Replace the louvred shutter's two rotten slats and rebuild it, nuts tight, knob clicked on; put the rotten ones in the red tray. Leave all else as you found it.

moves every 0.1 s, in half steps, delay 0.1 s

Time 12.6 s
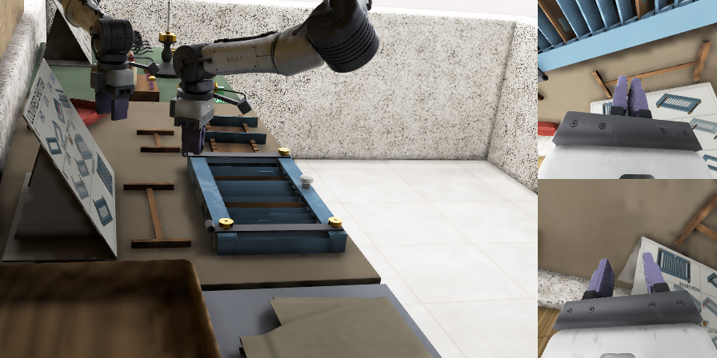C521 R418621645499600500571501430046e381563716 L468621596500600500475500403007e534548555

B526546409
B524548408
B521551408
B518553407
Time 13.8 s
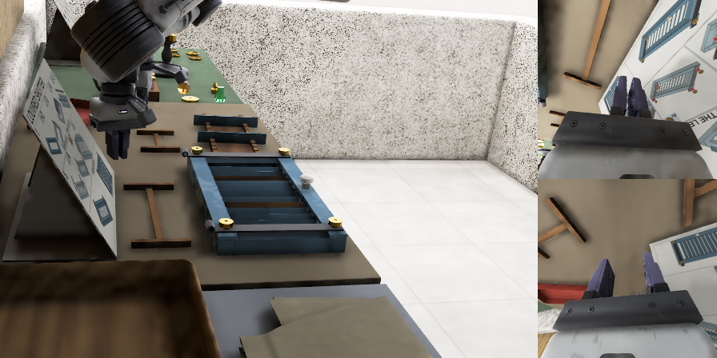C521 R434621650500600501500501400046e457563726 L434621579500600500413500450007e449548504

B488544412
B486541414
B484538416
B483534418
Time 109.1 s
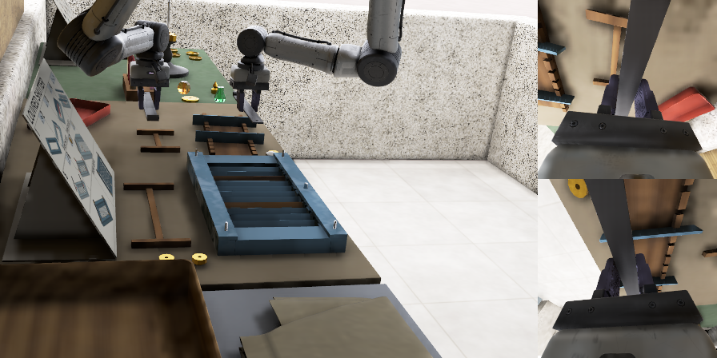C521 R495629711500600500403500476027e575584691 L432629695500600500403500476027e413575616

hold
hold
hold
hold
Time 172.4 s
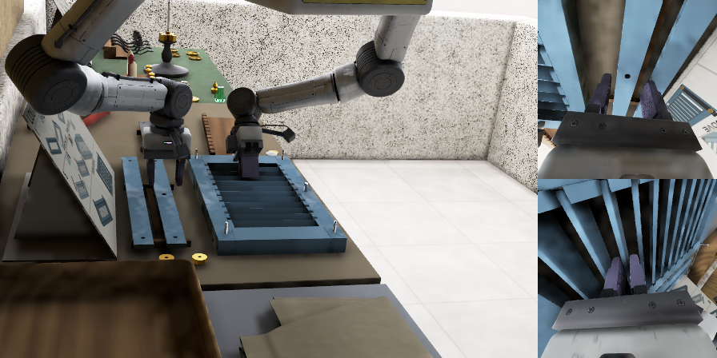C521 R500648632514576437518436426012e568580649 L456641600500600500403500477047e415572533

R494472523
R495466530
R491448543
R490430559500502500500
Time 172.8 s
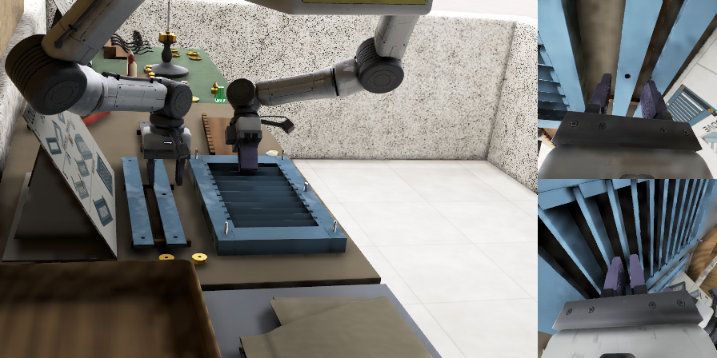C521 R499641637514577437517436425012e568577654 L456641600500600500403500477047e415572533

R503428567508518501500
R525442565516538501534
R556466554527562499500
R575488545535582496500
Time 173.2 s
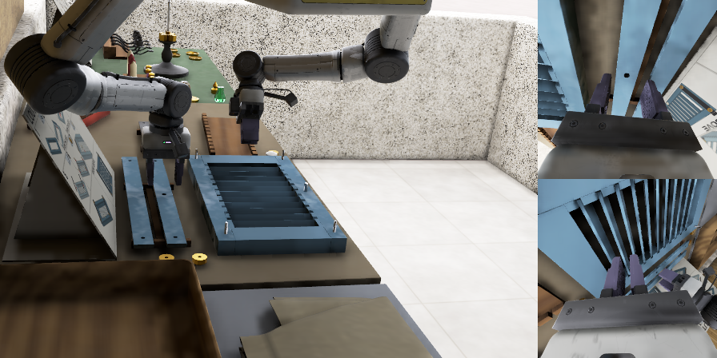C521 R501628650503581442504442419012e582573660 L456641600500600500403500477047e415572533

R588498542540592491500
R594500541539594484500
R594498543536596478500
R596498543531594473500 L498502500
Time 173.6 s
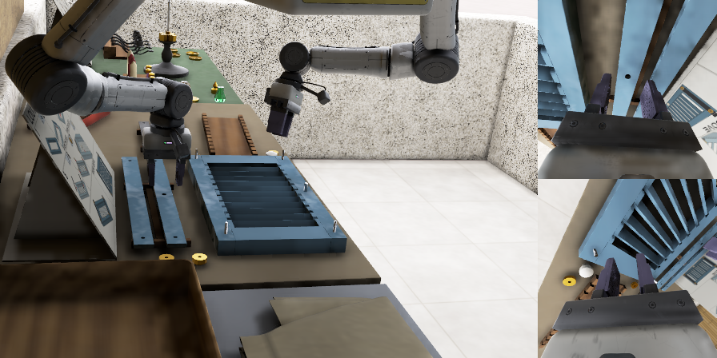C521 R517627658483593469454464419033e603570656 L456641600500600500403500477047e415572533

R592498540525590470500 L498518500
R587498535520582469500 L500532500
R569498526513564474500 L502538500
R548498516505542483500 L500534500500500500460
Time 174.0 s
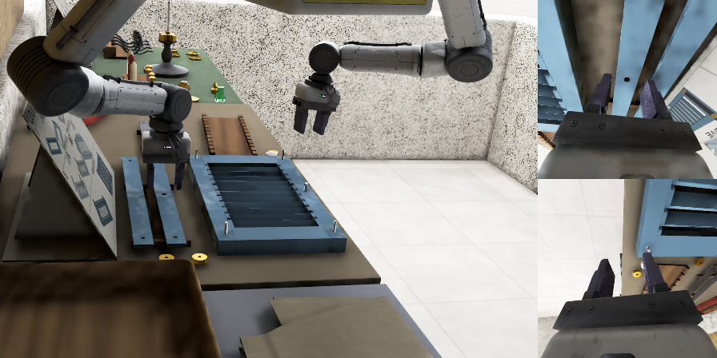C521 R536626666492600496409491459046e618567650 L456644600500600500403500477047e416573534

R523500508502520490500e508494501 L498522500500500500460
Re501494504 L498508500500500500460
hold
hold
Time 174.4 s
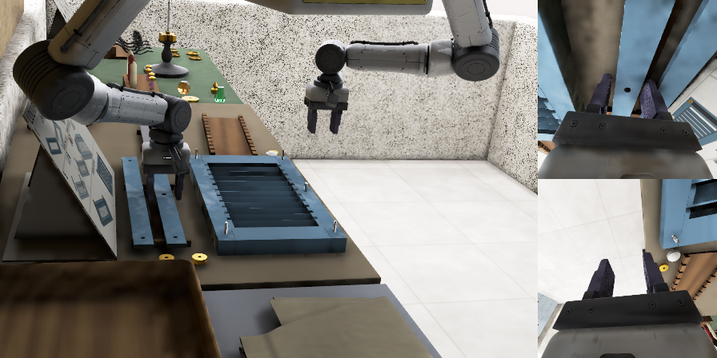C521 R542626669500600500402500478046e620566649 L456649600500600500403500477047e418574534

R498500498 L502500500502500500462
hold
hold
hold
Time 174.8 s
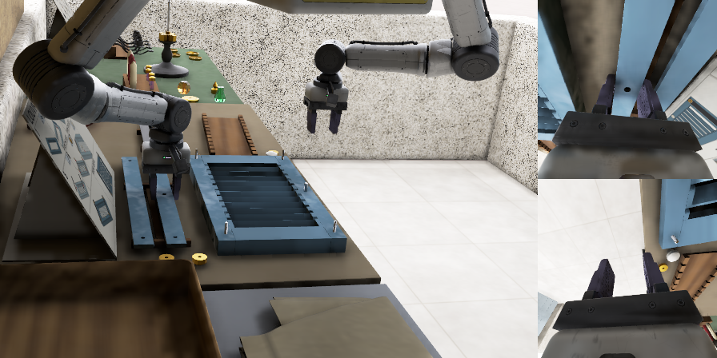C521 R542626668500600500403500478046e620566649 L456649600500600500403500477036e418574534

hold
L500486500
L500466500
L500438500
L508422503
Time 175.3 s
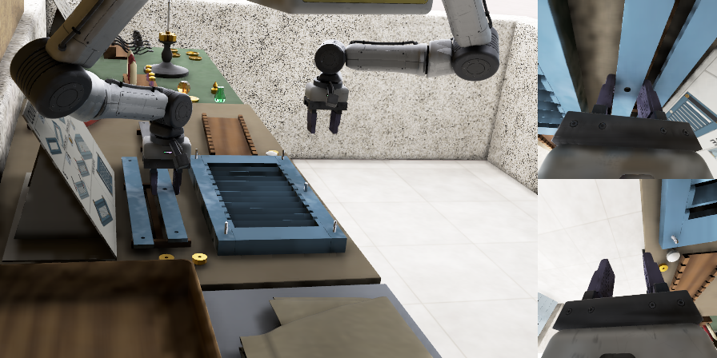C521 R542626668500600500403500478046e620566649 L456644600500600501403500477035e417573533

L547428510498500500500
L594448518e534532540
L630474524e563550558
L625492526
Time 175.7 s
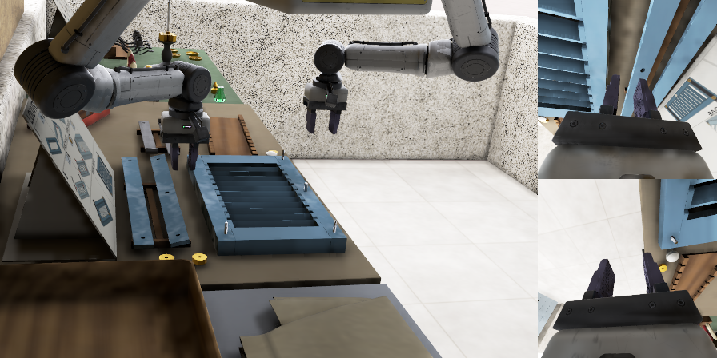C521 R542626668500600500403500478046e620566649 L469631602500600500403500477020e418574536

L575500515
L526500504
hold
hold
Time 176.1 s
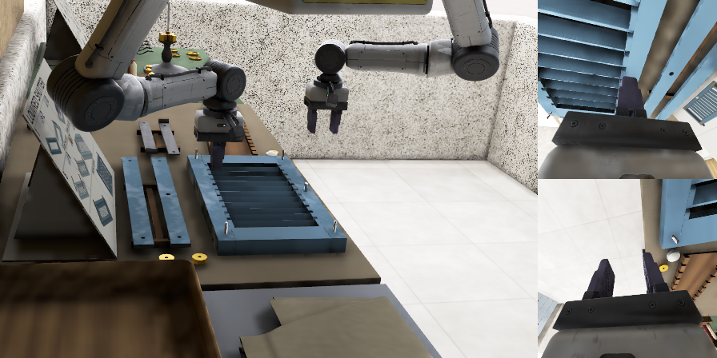C521 R542626668500600500403500478046e620566649 L481631605500600500403500477000e428581544

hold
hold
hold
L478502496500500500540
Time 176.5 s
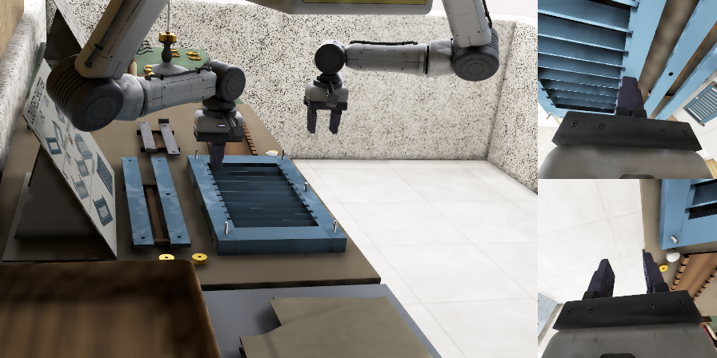C521 R542626668500600500403500478046e620566649 L482631605500600500403500477000e428581544

L453504492500500500540
L420508484500500500540
L402512481500500500540
L410522482500500500540
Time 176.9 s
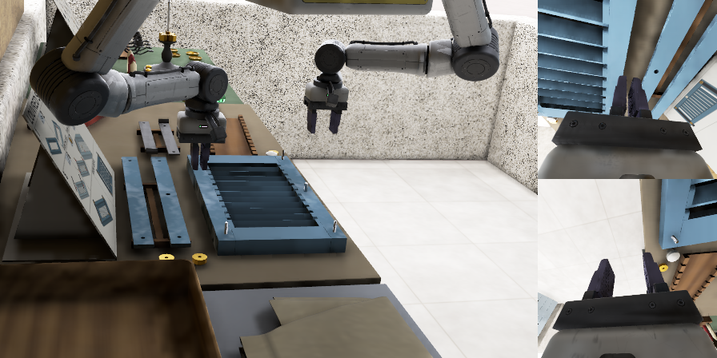C521 R542626668500600500403500478046e620566649 L470632603500600500403500477012e422577540

L433532488
L463540492
L484538497
L494524499
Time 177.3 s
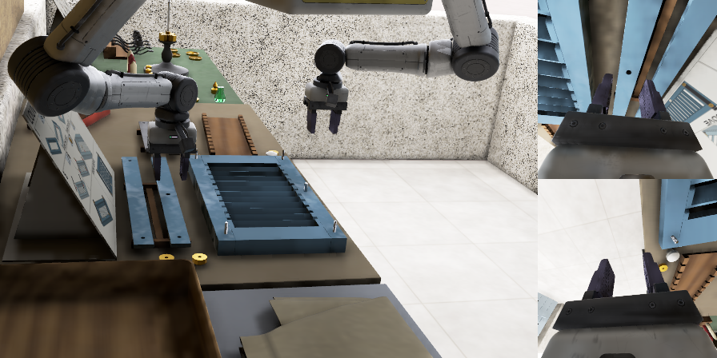C521 R542626668500600500403500478046e620566649 L458639600500600500403500477047e416572534

hold
hold
hold
L500518500
L500534500
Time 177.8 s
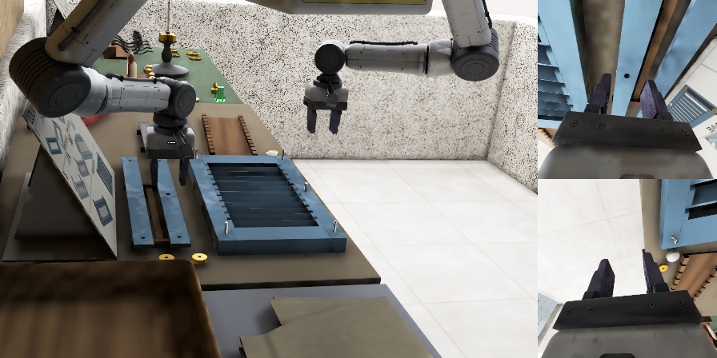C521 R542626668500600500403500478046e620566649 L458641600500600500403500477048e417573534

L502540498
L502534500
L500520500
hold
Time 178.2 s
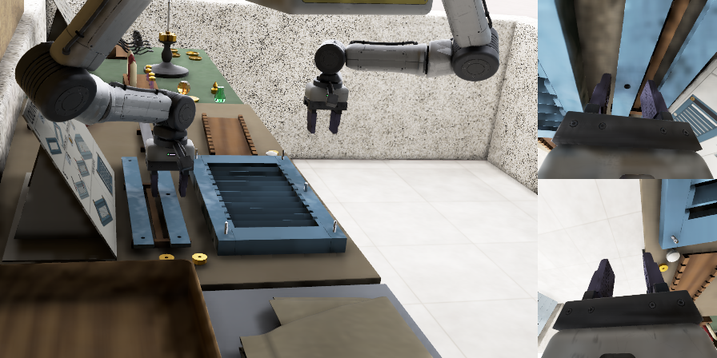C521 R542626668500600500403500478046e620566649 L458648600500600499403500477048e419575534

hold
L500500500500502500460
L500500500500502500460
L500500500500500500460
hold
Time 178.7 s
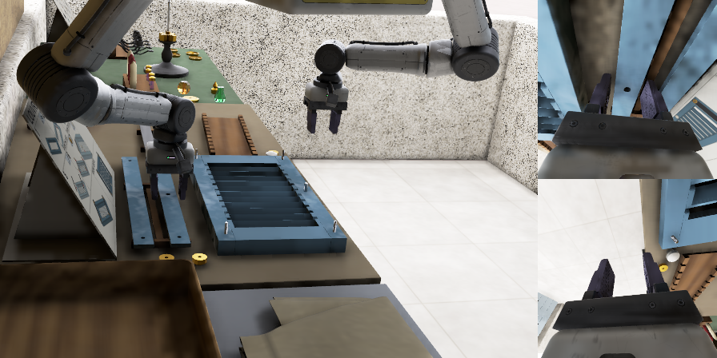C521 R542626668500600500403500478046e620566649 L458649600500600500403500477042e419575534

L500500500500500500462
hold
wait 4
L500486500e489492502
L500468500
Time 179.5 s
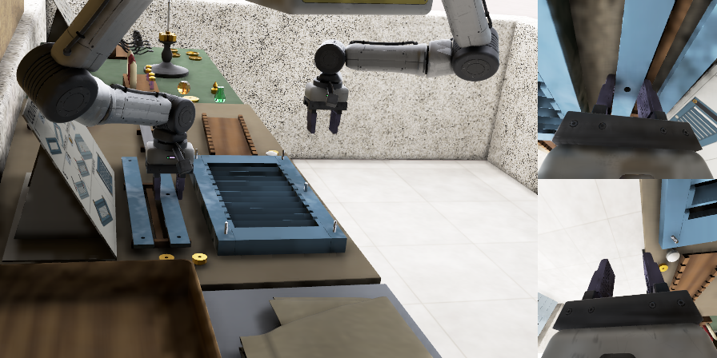C521 R542626668500600500403500478046e620566649 L458649600500600500403500477035e419575534

L498442502
L508424501
L547428510
L590446518
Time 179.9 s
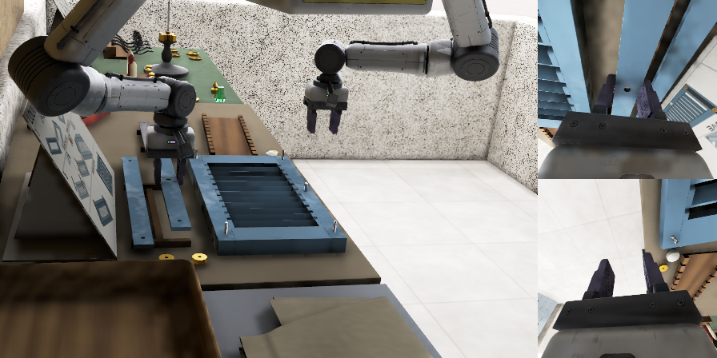C521 R542626668500600500403500478046e620566649 L458638600500600500403500477035e415572534

L623472525
L635490527e581552559
L636498525e591550562
L636498525e597544559
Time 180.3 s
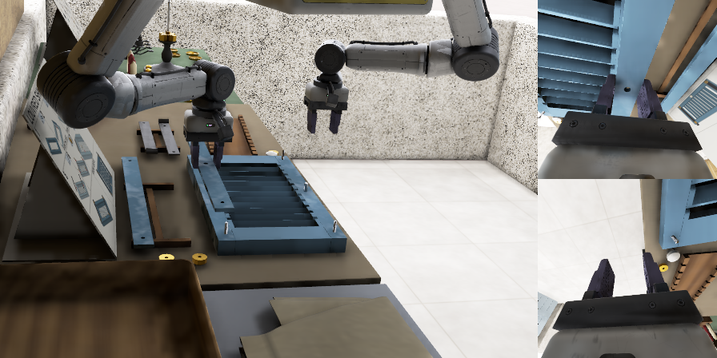C521 R542626668500600500403500478046e620566649 L480631605500600500403500477035e427580543

L636500525e602536556
L635500527e606528555
L631498527e607522553
L623498525e601514548
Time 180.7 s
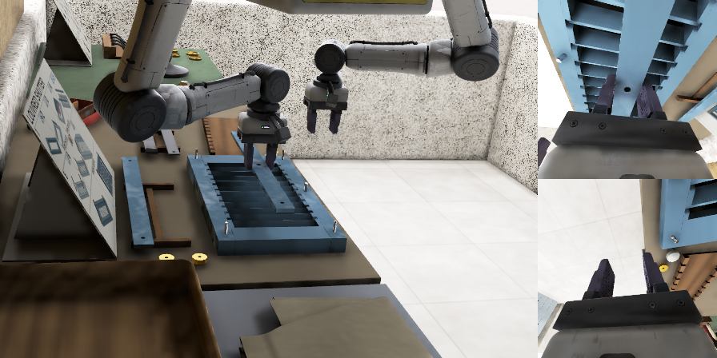C521 R542626668500600500403500478046e620566649 L508631610500600500403500477035e448588555

L598506519
L571514512
L539526507
L518530503
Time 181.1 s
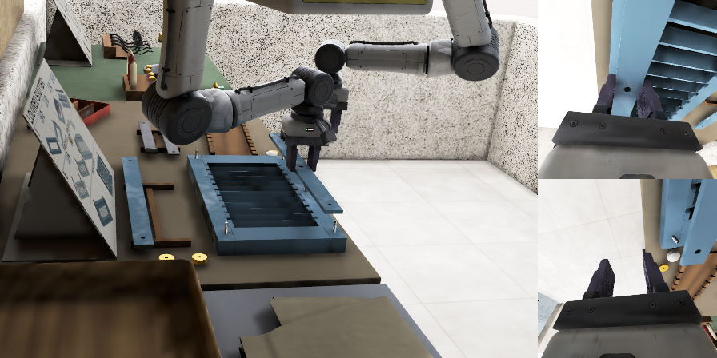C521 R542626668500600500403500478046e620566649 L529632614500600500403500477035e466590563

L506522501
hold
hold
L500500500
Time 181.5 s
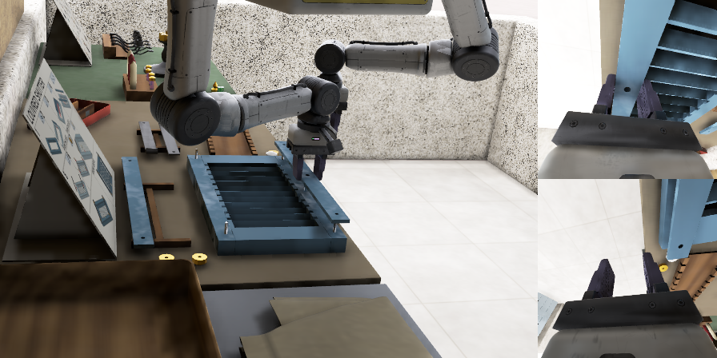C521 R542626668500600500403500478046e620566649 L532637615500600500403500477035e468590563

hold
L500502500
L500504500
L500504500
L500506500
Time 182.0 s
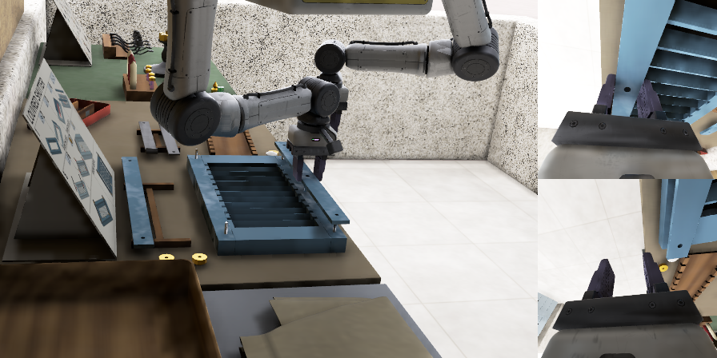C521 R542626668500600500403500478046e620566649 L531637615500600500403500477035e468590563

L500506500
L500508500
L500508500
L500510500
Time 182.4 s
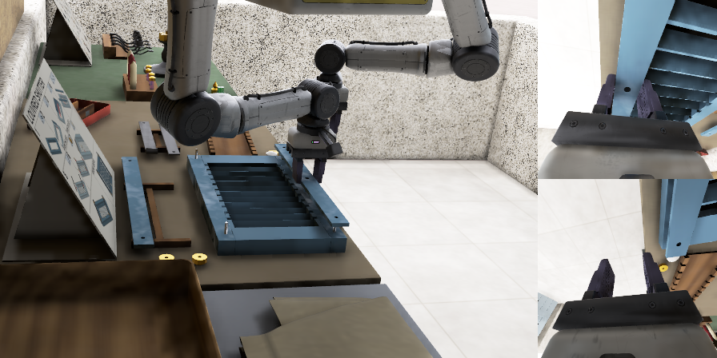C521 R542626668500600500403500478046e620566649 L531639615500600500403500477035e469590563

L500510500
L500510500
L500510500
L500512500
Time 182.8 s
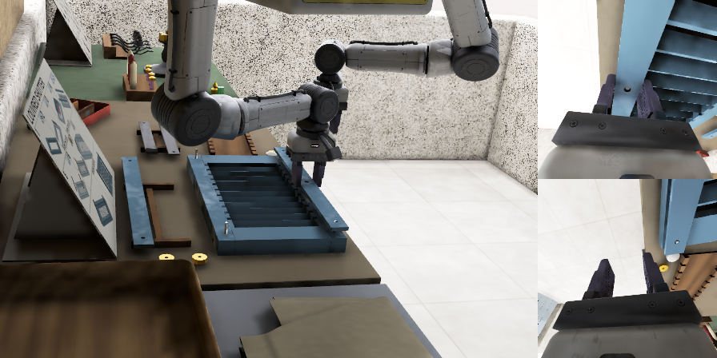C521 R542626668500600500403500478046e620566649 L531641615500600500403500477035e469590563

L500512500
L500510500
L500510500
L500510500
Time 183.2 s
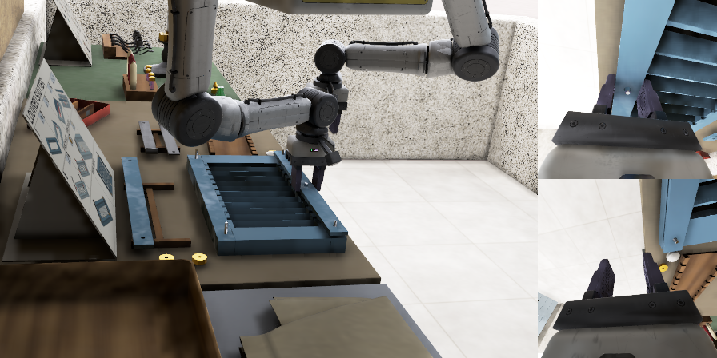C521 R542626668500600500403500478046e620566649 L531643615500600500403500477035e469590562

L500506500
hold
hold
L500500500500500500512
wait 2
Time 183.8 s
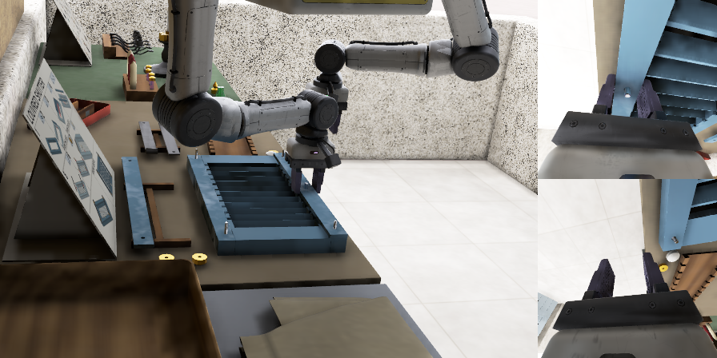C521 R542626668500600500403500478046e620566649 L531644615500600500403500477035e469590562

hold
hold
hold
L500488500
L500466500
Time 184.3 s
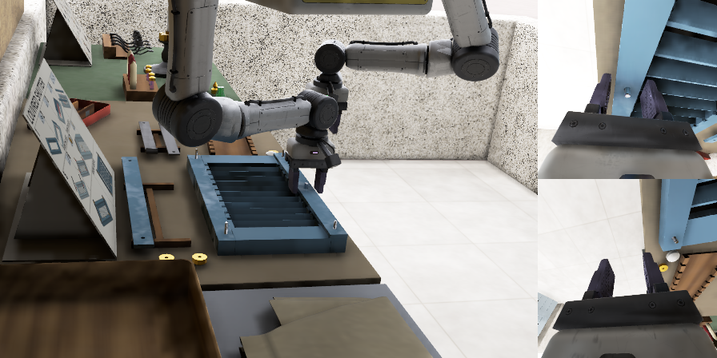C521 R542626668500600500403500478046e620566649 L531644615500600500403500477047e469590562

L484444497e475498502
L455434492e450496495
L418446484
L386472478
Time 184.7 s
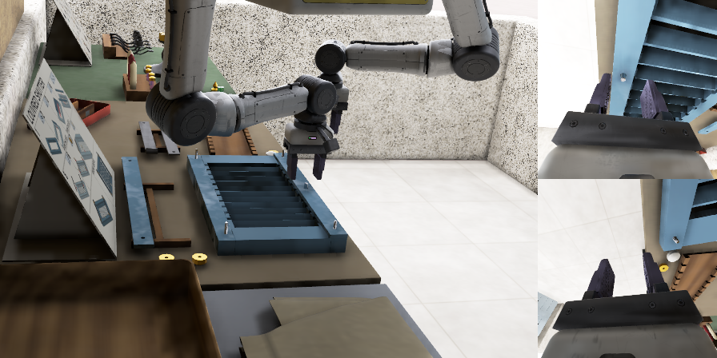C521 R542626668500600500403500478046e620566649 L528635614500600500403500477047e465590562

L371494474
L365502473
L367502473e391470447
L369502473e395462447
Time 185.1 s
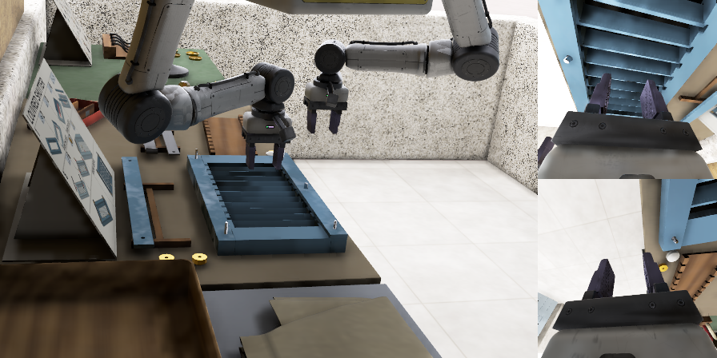C521 R542626668500600500403500478046e620566649 L500631608500600500403500477047e439586550

L368500475500498500500e402456446
L369500473e409450442
L369502473e415444443
L368502475
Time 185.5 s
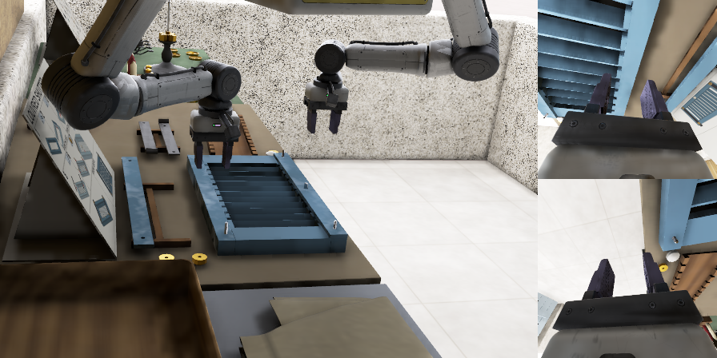C521 R542626668500600500403500478046e620566649 L473631603500600500403500477047e420576538

L374502476
L386502478
L410514480
L437532487
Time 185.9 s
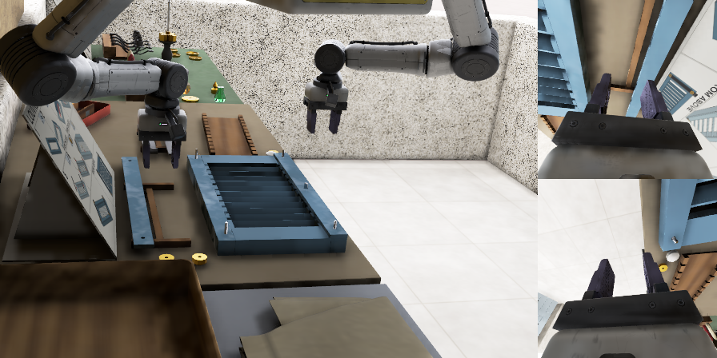C521 R542626668500600500403500478046e620566649 L451631599500600500403500477047e410567531

L463544492
L482546497
L494534499
L500516500
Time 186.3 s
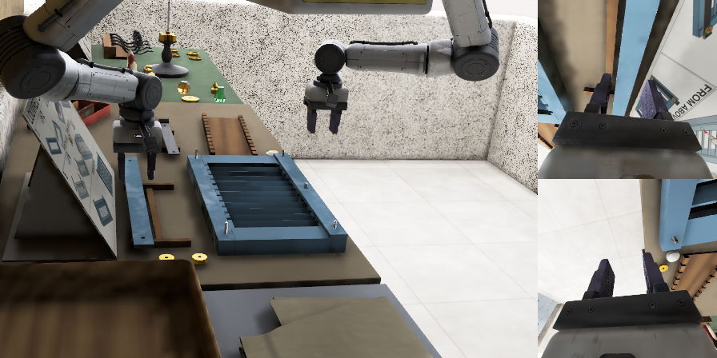C521 R542626668500600500403500478046e620566649 L441640597500600500403500476047e409565528

hold
hold
L502518498
L503534496
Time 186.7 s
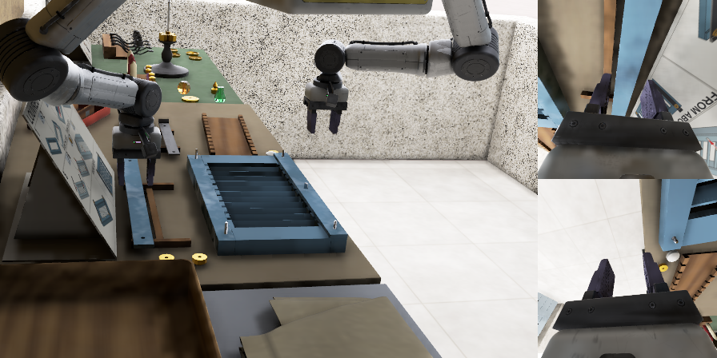C521 R542626668500600500403500478046e620566649 L441641597500600500403500476047e409565528

L503540496
L500534498
L500520500
hold
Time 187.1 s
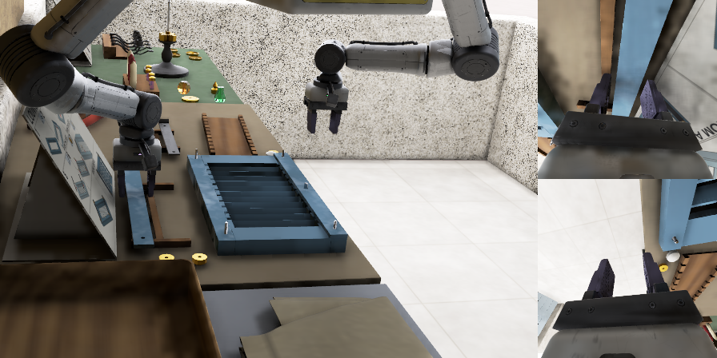C521 R542626668500600500403500478046e620566649 L441648596500600500403500476047e411568529

L500500500
L500500500500500500460
L500500500500500500460
L500500500500500500460
hold
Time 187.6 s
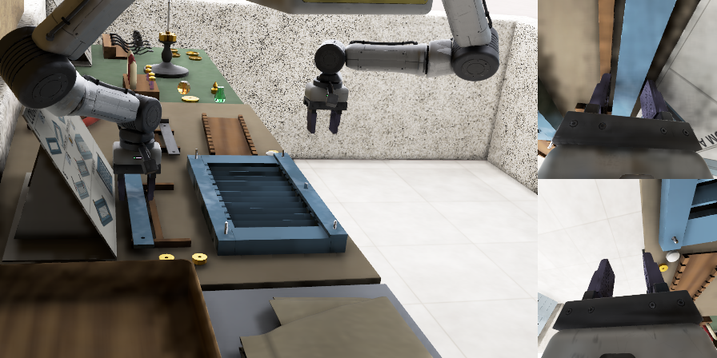C521 R542626668500600500403500478046e620566649 L442649596500600500403500476044e412568529

L500500500500500500461
hold
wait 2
L500488500
L500472500
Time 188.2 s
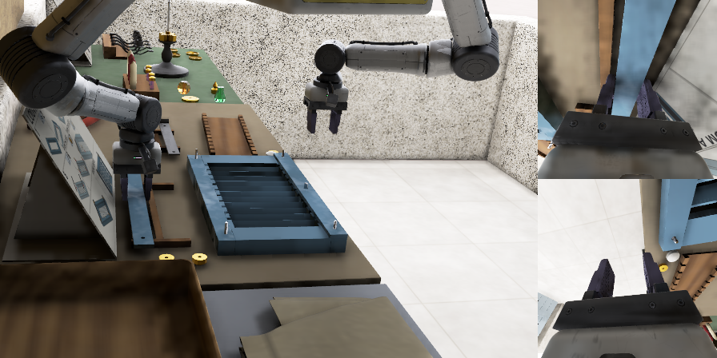C521 R542626668500600500403500478046e620566649 L442649596500600500403500476035e412568529

L498450500e478480496
L504434501e476476496
L530428505e487488504
L563434511
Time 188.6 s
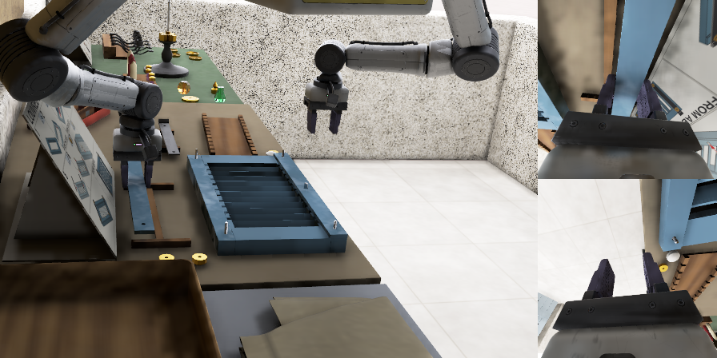C521 R542626668500600500403500478046e620566649 L442640596500600500403500477035e408565528

L597460517
L614486520
L619500518
L610502519
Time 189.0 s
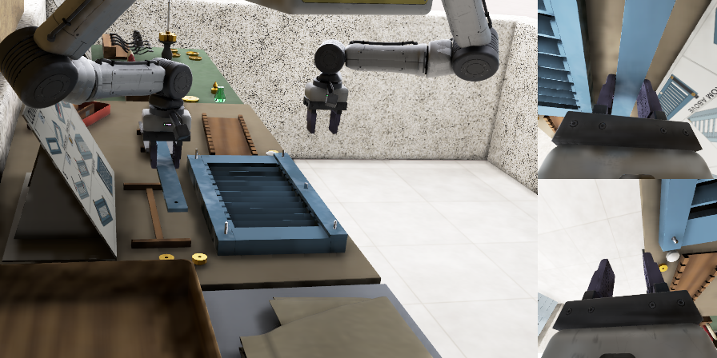C521 R542626668500600500403500478046e620566649 L462631599500600500403500476035e417573535

L587508515500502500500
L561518511
L534526504
L516528501
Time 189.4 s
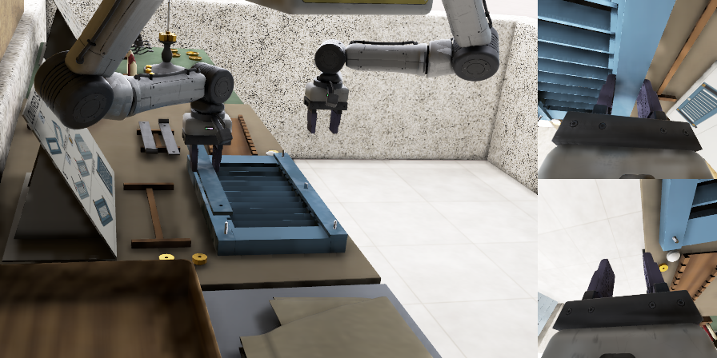C521 R542626668500600500403500478046e620566649 L477633602500600500403500477035e425579540

L504520501
hold
hold
hold
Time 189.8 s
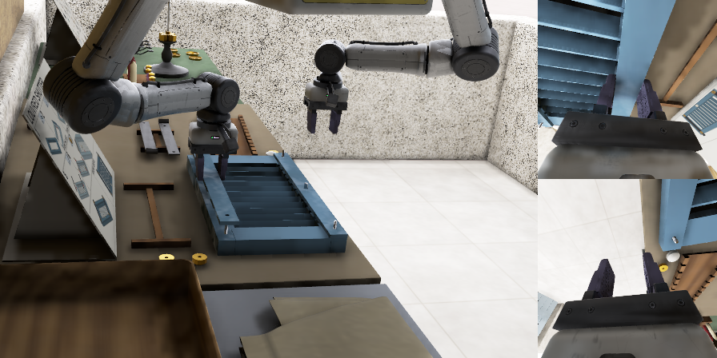C521 R542626668500600500403500478046e620566649 L479637602500600500403500477035e428581540

L500500500
L500502500
L498504500
L498504500
L500506500
L500506500
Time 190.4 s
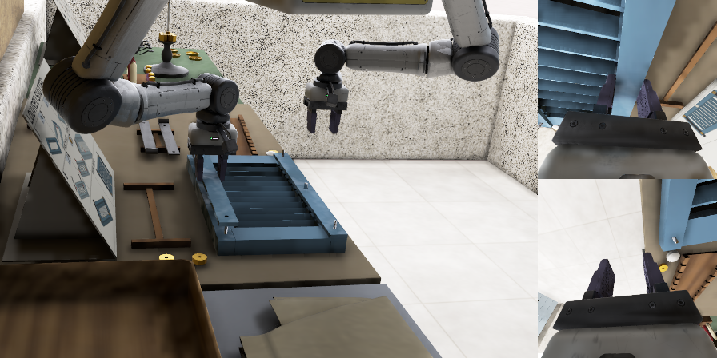C521 R542626668500600500403500478046e620566649 L479638602500600500403500477035e428581540

L500508500
L500510500
L500510500
L500510500e497498504
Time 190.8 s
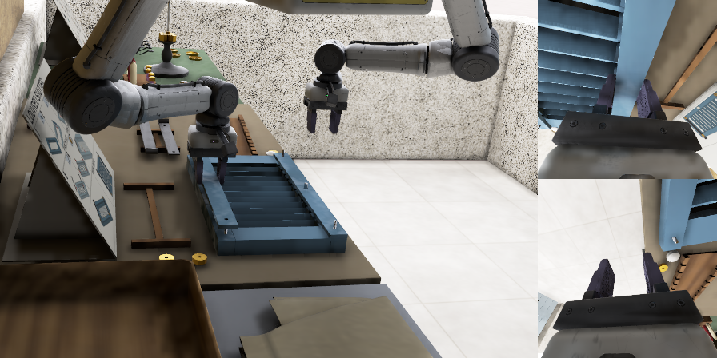C521 R542626668500600500403500478046e620566649 L479639602500600500403500477035e428581540

L500510500
L500510500
L500510500
L500510500
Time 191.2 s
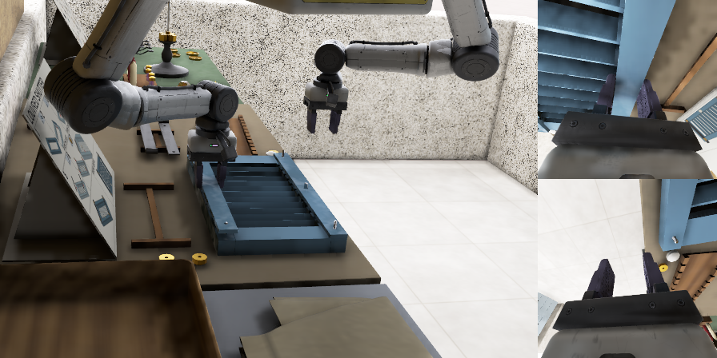C521 R542626668500600500403500478046e620566649 L479641602500600500403500477035e428581541

L500510500
L500510500
L500510500
L500508500
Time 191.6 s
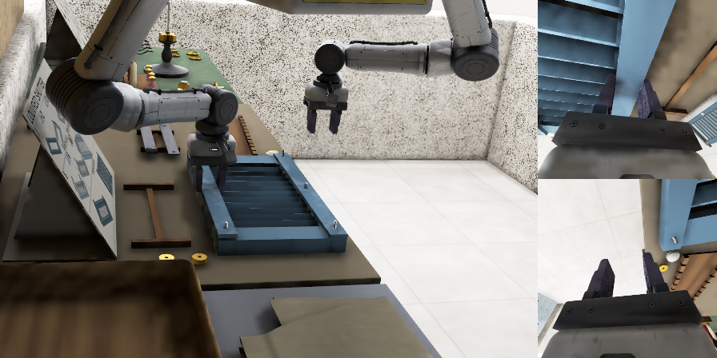C521 R542626668500600500403500478046e620566649 L479644602500600500403500477035e429581540

hold
hold
L500500500500500500512
hold
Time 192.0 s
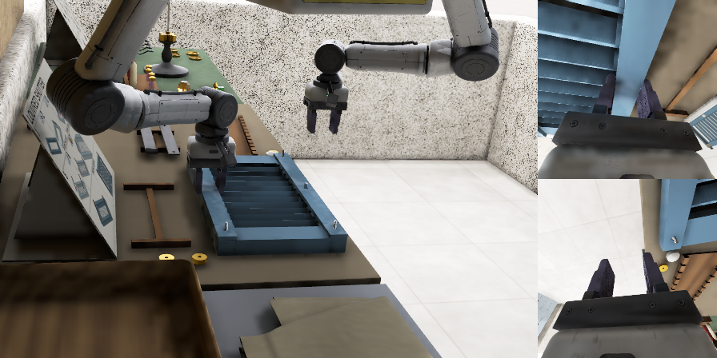C521 R542626668500600500403500478046e620566649 L479645602500600500403500477035e429581540

hold
hold
L500496500
L500476500
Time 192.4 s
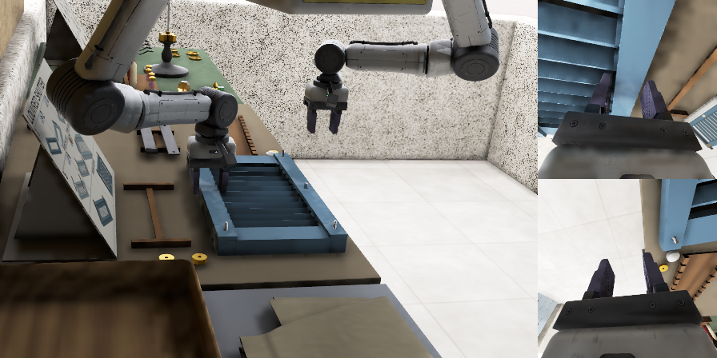C521 R542626668500600500403500478046e620566649 L479645602500600500403500477047e429581540

L497452506
L479436529
L456436557
L432458586
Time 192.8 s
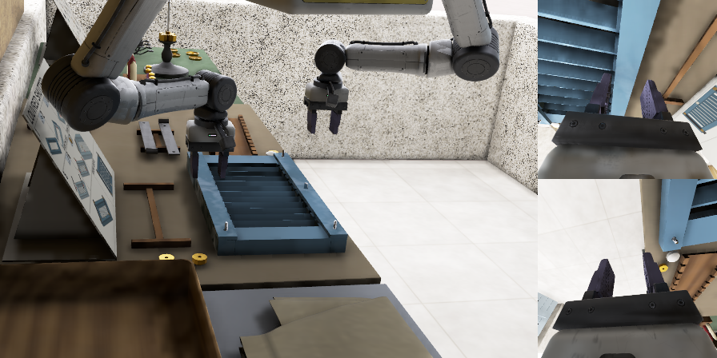C521 R542626668500600500403500478046e620566649 L477635606500600500403500477047e427580542

L421484602e474476569
L416498609
L416498611
L419500608
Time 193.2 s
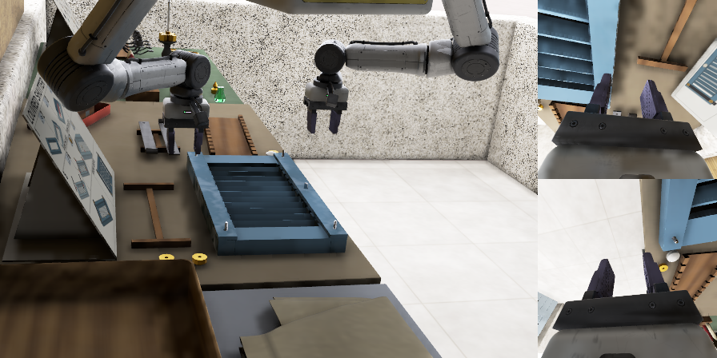C521 R542626668500600500403500478046e620566649 L461631627500600500403500477047e421575554

L426500599
L442498575
L461498548
L482500521
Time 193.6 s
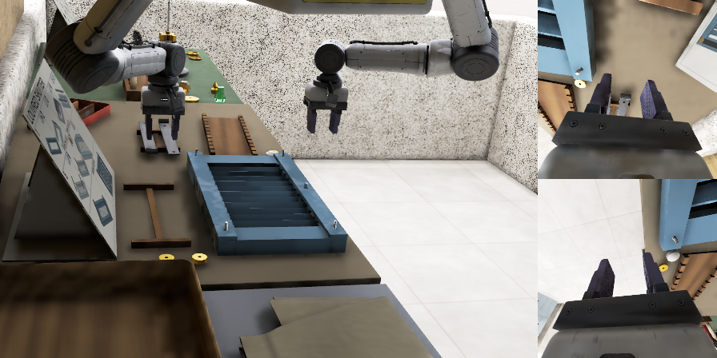C521 R542626669500600500403500478046e620566649 L446631646500600500403500477047e421571569

hold
L500500502
hold
B501500500
B507498500
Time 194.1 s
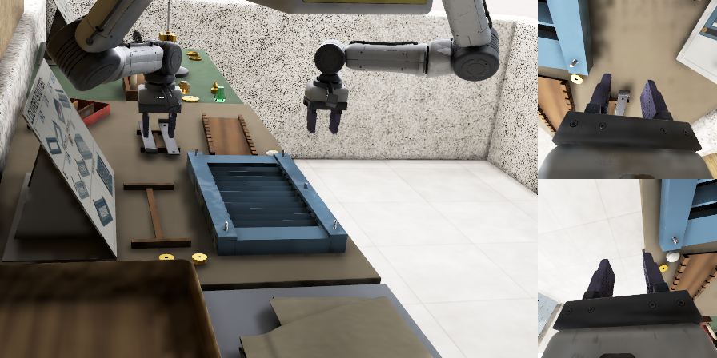C521 R542626668500600500403500478046e620566649 L445631647500600500403500477047e421570570

B518494501
L499500504 B532489501
B545485501
B555483501
